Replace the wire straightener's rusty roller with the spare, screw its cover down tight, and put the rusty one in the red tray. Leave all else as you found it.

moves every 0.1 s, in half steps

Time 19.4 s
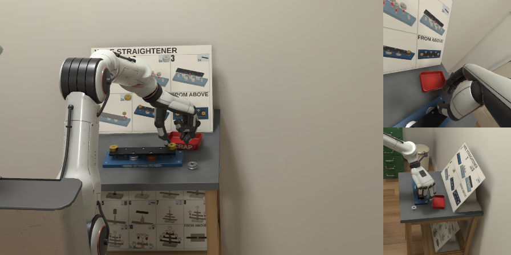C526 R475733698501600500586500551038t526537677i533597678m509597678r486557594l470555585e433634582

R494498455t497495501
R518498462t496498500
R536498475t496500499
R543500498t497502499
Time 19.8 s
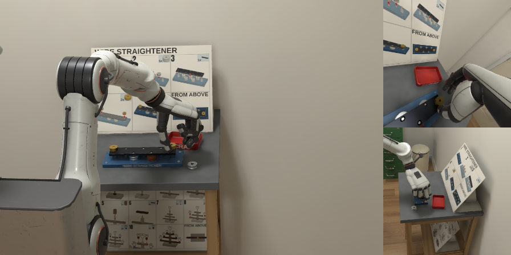C526 R480733691500600500586500551045t520531677i533597678m509597678r486557594l470555585e433631577

R542498513t499505499
R538498513t501506499
R530498501t503505499
R503498479t502502500
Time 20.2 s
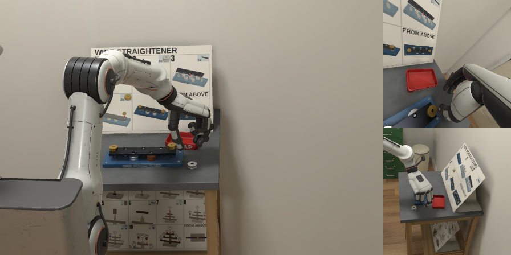C526 R487733693500600499586501551039t520536676i533597678m509597678r486557594l470555585e436632579

R475496464t501500500
R454496470
R445498485
R449500509
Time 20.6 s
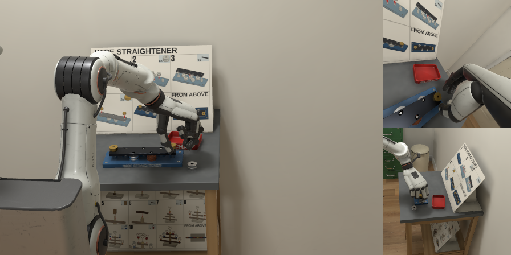C526 R477733688501600500586499551039t521536676i533597678m509597678r486557594l470555585e433630574

R457498526
R475498519
R491498505
hold
R501498498
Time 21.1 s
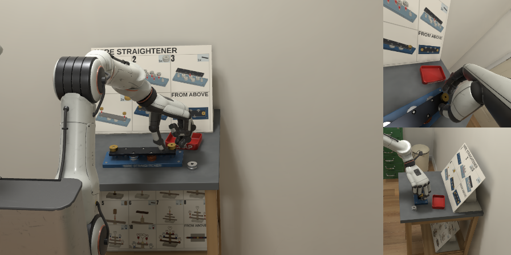C526 R473733692501600500586500551039t521536676i533597678m509597678r486557594l470555585e431631576

hold
hold
R501498498500498500500t500502500i500497500m500498500
R501496498t500504500i500495500m500495500
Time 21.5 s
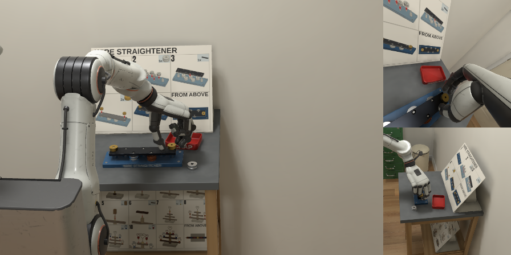C526 R473733692500600499586500552039t521536676i533596678m509597678r486557594l470555585e431631576

Ri500495500
Rt500503500i500495500m500495500
R501498498502502501500t500503500i500495500m500495500
Rt500503500i500494500
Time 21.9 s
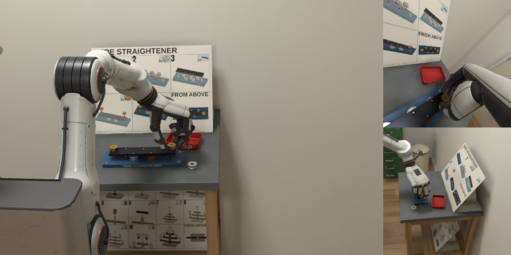C526 R473733692500600500586500551026t521541676i533589678m509589678r486557594l470555585e431631576

Rt500503500i500494500m500495500
R499498497t500504500i500494500m500495500
Rt500504500i500494500m500495500
R499498497500498500500t500499500i500499499m500499500
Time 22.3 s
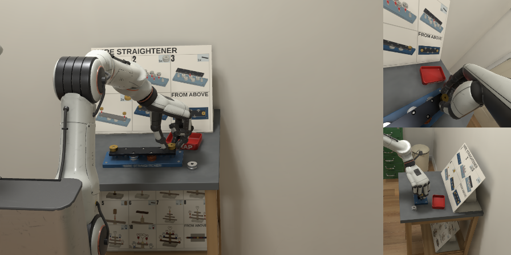C526 R473732692500600500586500551019t521543677i534584679m509585678r486557594l470555585e431631576

R501498498500486500500t501505498i499496498m500498498r500500499l501500499
R502498496500474500500t501512497i499494497m500495497r500500496l501500496
R502496496500464500500t502516496i499491498m500493497
R499494497500462500500r500500496l501501496
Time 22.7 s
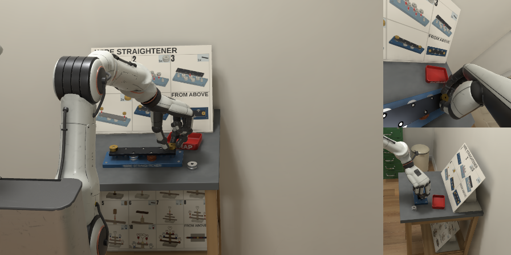C526 R473732692501600499573500568017t521545676i534583678m509585677r486557590l470556581e432629573

R501490498502470501500i498491497m500492497r500500496l501501496
R502486496502480501500t501514496r500500496
R502482496502490501500r500501496l500501497
R502482496502496501500r500501496l500501497
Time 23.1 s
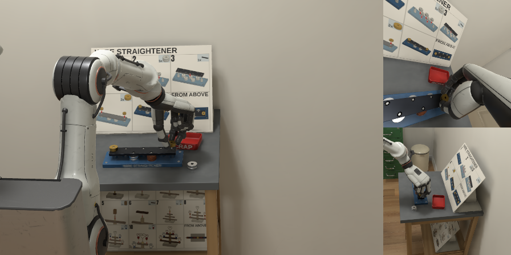C526 R473730692501600500563500577017t521545676i534582678m509585677r486557586l470557577e433628570

R501486498
R499490497t502515496r500501496l500501497
R496492485
R491496472
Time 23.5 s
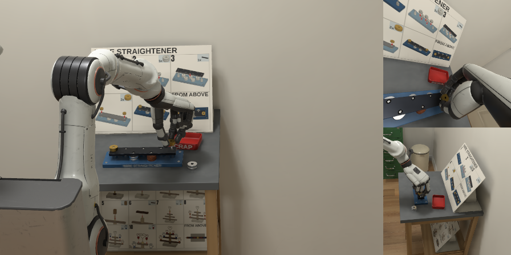C526 R472728690500600500563500578017t521545676i534582678m509585677r486558581l469558574e432628568

R486506458r499502498l500501498
R483518450
R485526451
R486528454r500502499
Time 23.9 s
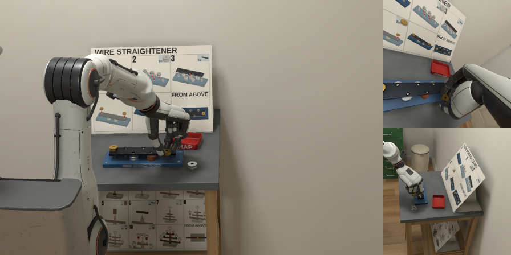C526 R469732681500600501563499578017t521545676i534582678m509585677r486560580l469559572e430625561

R486530454
R486530454
R487530457
R488528464
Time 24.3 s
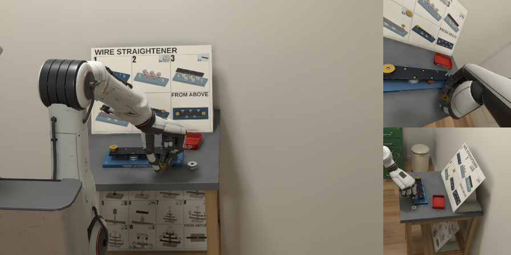C526 R466739672500600501563499578017t521545676i534582678m509585677r486561579l469559572e429624555

R491524476497500501500
R495518487
R498510495
R501504498
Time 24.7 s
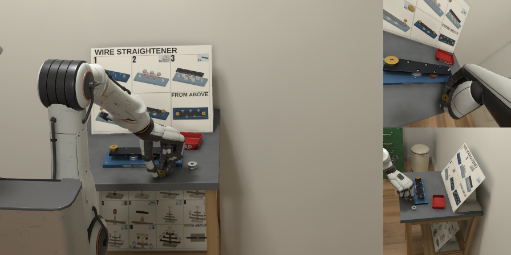C526 R465743668500600500563500578017t521545676i534582678m509585677r486561579l469559572e429624554

hold
hold
Rt503515496i499493498
hold
R501500498501500498500t502511497i499494498m499494498
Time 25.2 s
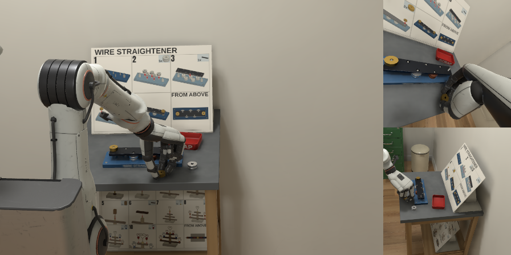C526 R465743668500600499563500578017t522545676i534583678m509585677r486561579l469559572e429624555

Rt500504499i499498499m500498499
R498498499502498501500t499499500i499500500m500501500
Rt499499500i500501500m500502500
R501496498500502500500t500498500i500502500m500502500
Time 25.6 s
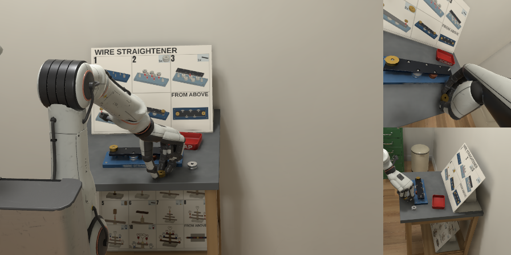C526 R465743669500600500562500578020t521543676i534584678m509586678r486561579l469559572e429624554

R501484498t500498500i500502500m500502500
R500466500t500495500i500507500m500506500r500499502l500499502
R497444501t500492500i500512500m500509500l501496504
R489430506t500495500m500508500r500497509l500499506
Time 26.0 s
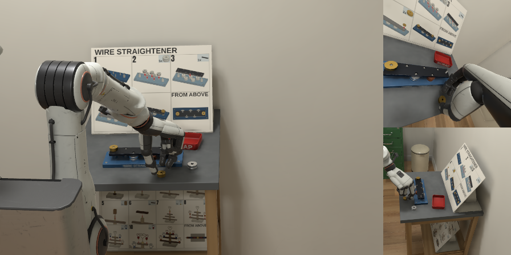C526 R465739669500600500563500577029t521540676i534589678m509590678r486560580l469559573e428624551

R466436522500498500500r500498506l502497506
R440456538t501500500r500496506l501499507
R424480549497496501500r500498505l501499506
R415492555
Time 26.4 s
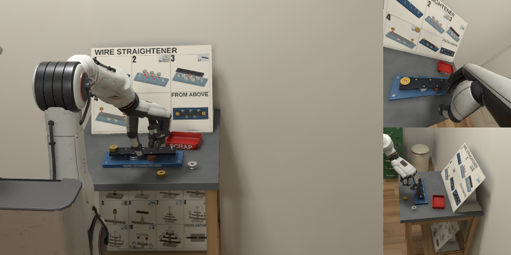C526 R455727675501600501563499578040t521536676i534597678m509597678r486556588l470555581e427624552

R412498556500496500500
R412500556502496501500r500501502l500500501
R418500552501496503500r500501502
R428502546501496503500
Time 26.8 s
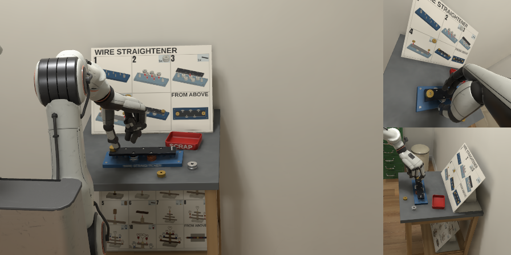C526 R436726688501600500561500580040t521536676i534597678m509597678r486556592l469555584e424626563

R450512532
R472524518
R490526507
R498522499
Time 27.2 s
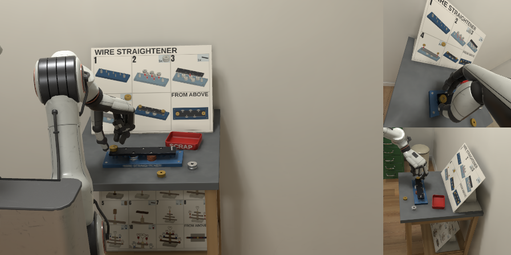C526 R427731694501600500560500580040t521536676i534597678m509597678r486557593l469555584e422628570

R502512496
hold
R504500497
hold
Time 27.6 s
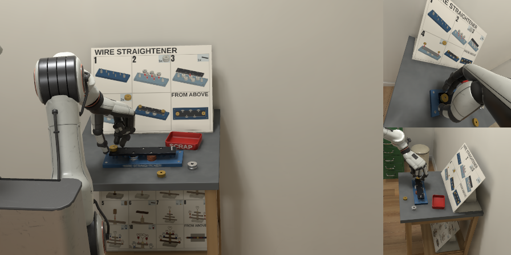C526 R427733694500600500559500580040t521536676i534597678m509597678r486557593l469555584e422628570

R501498498
hold
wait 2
R528498506
R551498515
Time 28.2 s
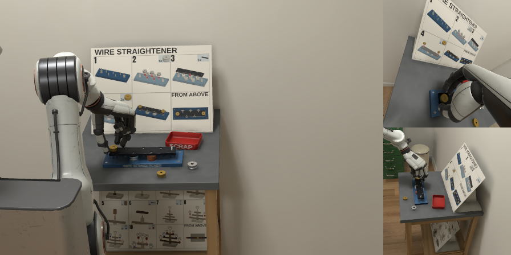C526 R429733695500600500559500580040t521536676i534597678m509597678r486557593l469555584e423628571

R551500524
R535500534t500504500
R511498543503500499500t502507499
R488498541t505508499
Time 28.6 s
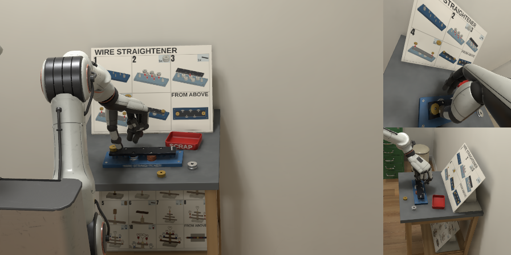C526 R436733700500600499559501581044t517532677i534597678m509597678r486557593l469555584e424630576

R466498526t506506500
R454498509t510503501
R457498484t507498501
R470498464t503496501
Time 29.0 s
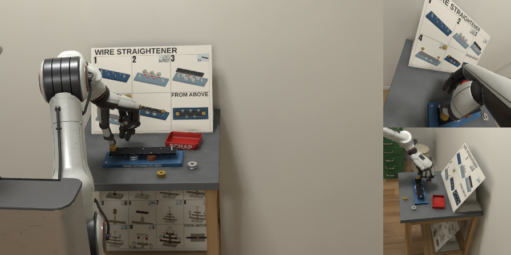C526 R429733704500600500559499581032t524543676i534597678m509597678r486557593l469555584e422631578

R490498456t501493501
R511498457t497492501
R533500471t496495500
R544500490t494497500
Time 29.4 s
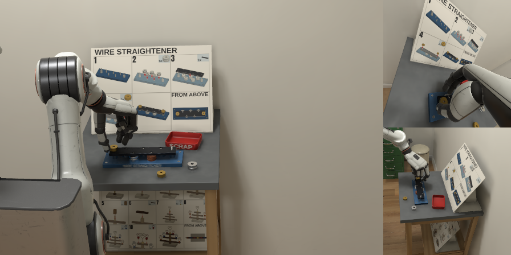C526 R428733697500600501559499580041t527534677i534597678m509597678r486557593l469555584e423629572

R543500511t494502499
R534498531t496506499
R513498543t499509499
R490496544t503510499
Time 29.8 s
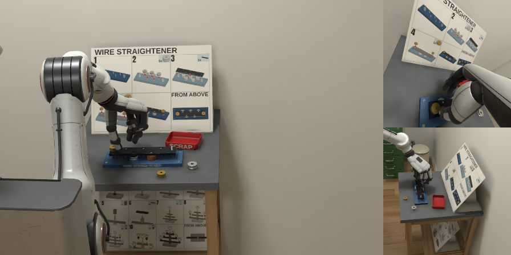C526 R436733700500600500559500581046t516529677i534597678m509597678r486557593l469555584e424630576

R469496530t506509500
R456496510t510505500
R457498484t510498501
R468500465t507495501
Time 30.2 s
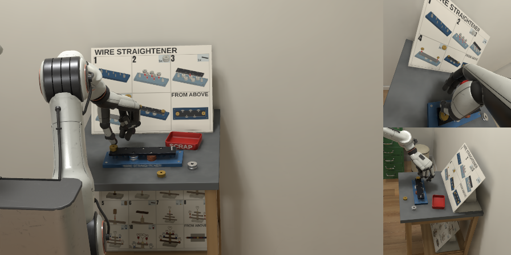C526 R429733704500600501559499581029t522547674i534597678m509597678r486557593l469555584e422631578

R490500456t503490502
R513498458t498490502
R533500471t495492501
R545500488t493496501
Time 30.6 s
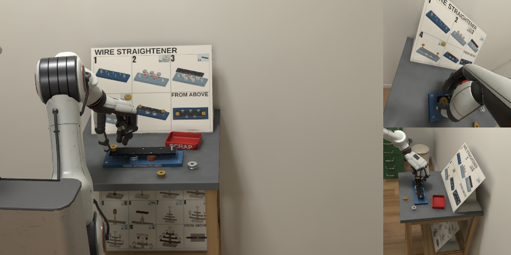C526 R429733696500600501559499580043t528532677i534597678m509597678r486557593l469555584e423629572

R543500511t493501500
R534498531t495505499
R511498543t498508499
R490496544t502510499
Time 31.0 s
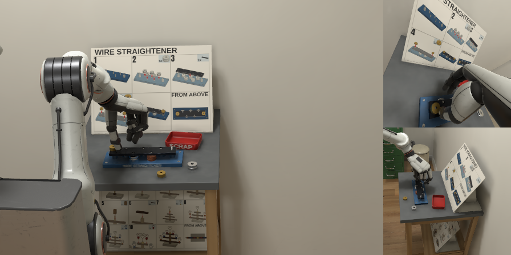C526 R436733701500600500559500581045t514530677i534597678m509597678r486557593l469555584e424630576

R469496530t506509499
R456498510t511506500
R455498488t512498501
R468500465t508494502
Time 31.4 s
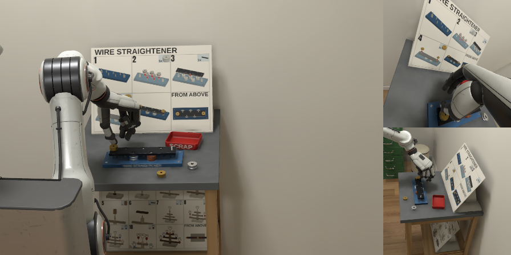C526 R429733704500600501559499581029t522546675i534597678m509597678r486557593l469555584e422631578

R490500456t503490502
R511498457t499490502
R533498471t496493501
R544498490t495496500
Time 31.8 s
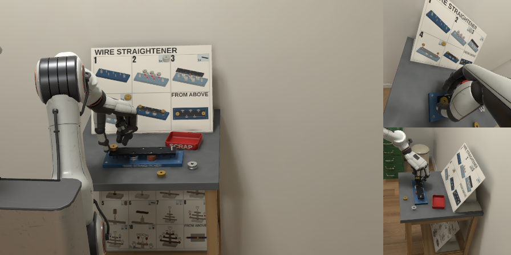C526 R429733696500600501559499580043t527532677i534597678m509597678r486557593l469555584e423629572

R542498513t495501500
R534498531t495505499
R514498542t498510499
R492498545t502512499
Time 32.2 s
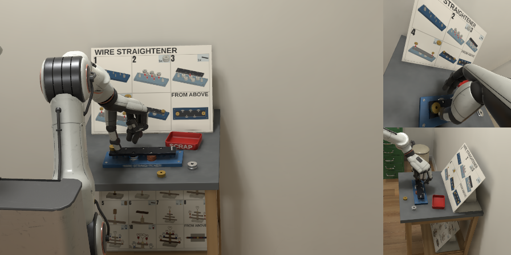C526 R436733701500600500559500581047t515529677i534597678m509597678r486557593l469555584e424630576

R469496530t507511499
R456498510t511507500
R455498488t512499501
R468500465t507495501
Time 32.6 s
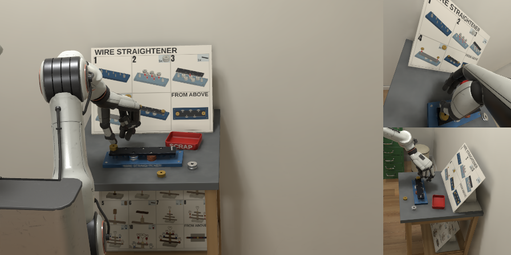C526 R430733705500600500559500581031t521545675i534597678m509597678r486557593l469555584e422631578

R490500456t503491501
R509500458t498490501
R514500474t495493501
Rt494496501
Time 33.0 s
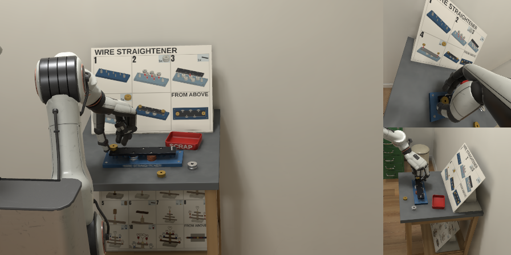C526 R428733697500600501559499580041t526535676i534597678m509597678r486557593l469555584e422629572

Rt495499501
R501498498t496500500
R504498497t499502500
R521496497t500503499
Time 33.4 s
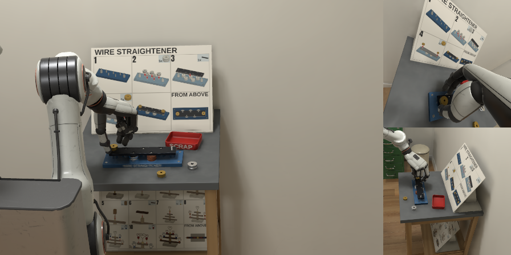C526 R429733696500600501559499581042t521533677i534597678m509597678r486557593l469555584e423629572

R538496498
R542498513t499505499
R534498531t499508499
R511498543t501509499
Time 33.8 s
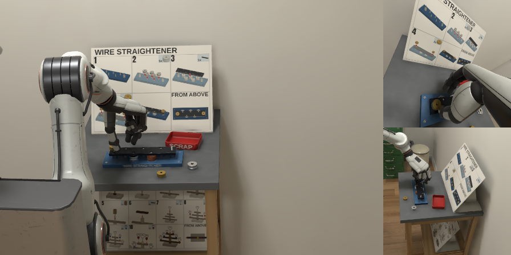C526 R436733699500600500559500581044t517532677i534597678m509597678r486557593l469555584e424630574

R490498541t504509499
R468498527t506505499
R457498507
R459498483t503497501
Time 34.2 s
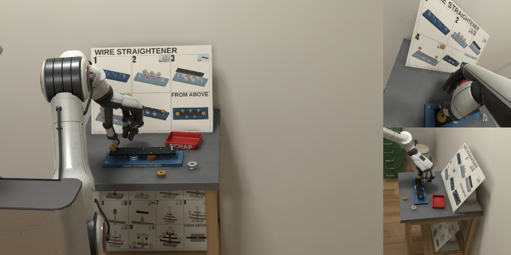C526 R432733705500600500559500581032t521543675i534597678m509597678r486557593l469555584e423632579

R470498466t502495502
R490500456t500490502
R512500455t497489502
R534500470t495491501
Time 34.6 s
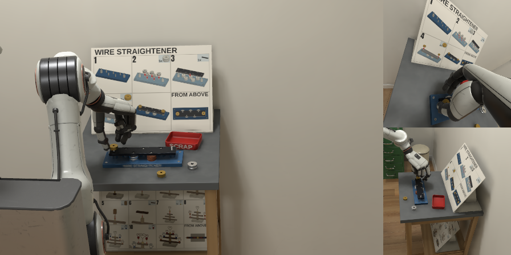C526 R427733699500600501559499581037t527538676i534597678m509597678r486557593l469555584e422629573

R546498491t494497500
R542500513t496501500
R532498530t498504499
R510498540t501505499
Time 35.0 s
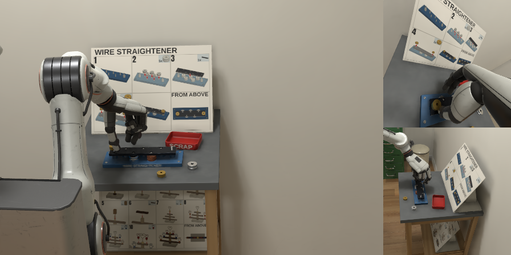C526 R436733699500600500559500581045t517530677i534597678m509597678r486557593l469555584e424630574

R489498539t503506499
R468500525t504504500
R455498508t506501501
R457500482t506497502
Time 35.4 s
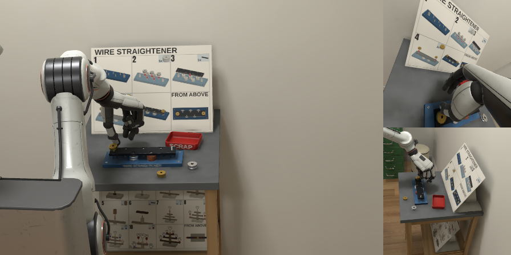C526 R431733705500600500559500581033t521542675i534597678m509597678r486557593l469555584e423632579

R469500463t503494502
R492498456t500494501
R509498458t498495500
R508498464t497497500
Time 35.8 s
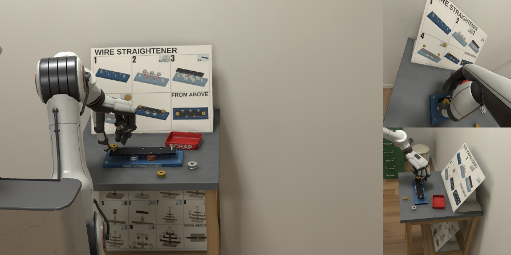C526 R427733699500600501559499581040t525535677i534597678m509597678r486557593l469555584e422629572

R497498474t497500500
R493498486t498501500
Rt499502499
R501498498
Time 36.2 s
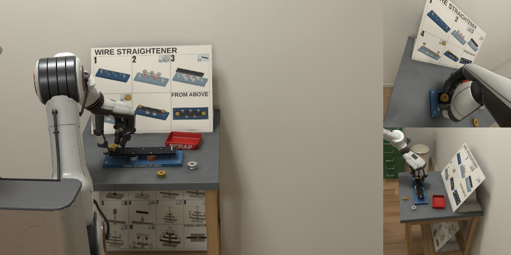C526 R427733694500600501559499581041t522535677i534597678m509597678r486557593l469555584e422628570

hold
hold
R501496498500498500500t500502500i500497500m500498500
R499496497t500504500i500494500m500495500
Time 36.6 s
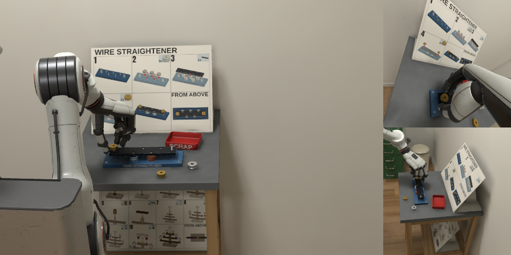C526 R427733694500600501559499581037t522537676i534595678m509596678r486557593l469555584e422628570

hold
R501498498500502500500t500503500i500494500m500495500
Rt499503500i500494500m500495500
Rt499503500i500494500m500495500
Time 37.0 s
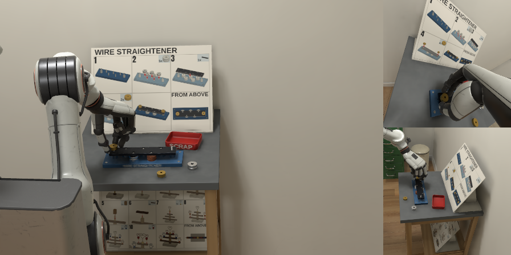C526 R427733694500600501559499581026t521541676i534587678m509589678r486557593l469555584e422628570

Rt500503500i500494500m500495500
Rt500504500i500494500m500495500
Rt500504500i500499499m500495500
R501498498500498500500t500504500i500500499m500501500
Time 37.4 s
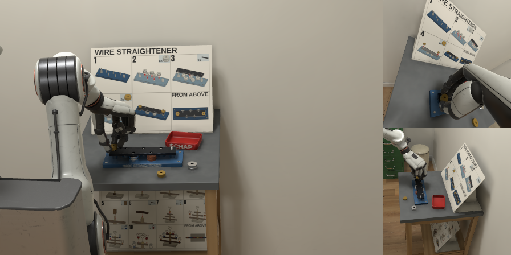C526 R427732694500600501559499581019t521544677i534584678m509585679r486557593l469555584e422628570

R499498497500486500500t500503499i499496499m500498499
R501498498500474500500t501508498i499492499m499495498r500501497l501501497
R504496497502466501500t501512497i498490498m499491497r500500496l501501496
R502494496501462503500t502515496i498490497m499492497r500500496
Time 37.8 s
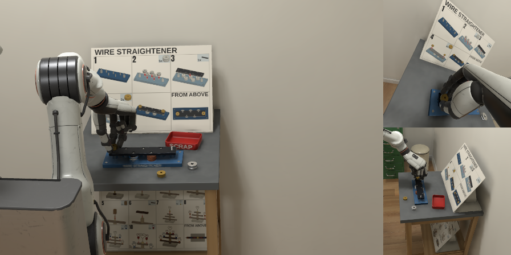C526 R427732694500600501541499591016t521545676i534582679m508583678r486557590l470556581e424627568

R502490496499468502500r500500496l501501496
R502486496500478500500r500500496
R501484498502490501500r500501496l501501497
R501484498r499501496l500501497
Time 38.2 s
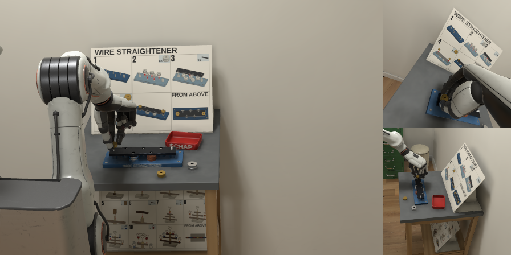C526 R427730694500600501528499596015t521546676i534582679m508583678r486558585l470558577e425627566

R501486498
R503488495r499501496l500501497
R505492485
R507498470r500501497l500501497
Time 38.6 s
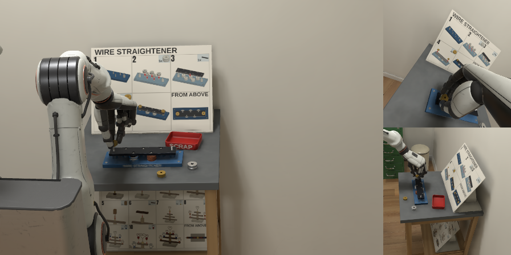C526 R427728692500600501528499596015t521546676i534582679m508583678r486558581l469559574e425626563

R510508459
R512516450r500502499
R512524450
R512528450
